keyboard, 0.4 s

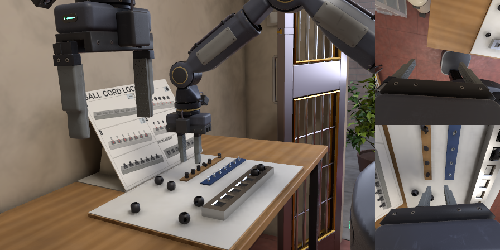R -6 285 945, 0 100 0, 90 0 -43, 31. L -87 72 418, 0 100 0, 45 0 89, 110. Camera 369, -1 20 98, 100 5 0

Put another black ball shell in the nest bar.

R> a77 f16 w3 q2
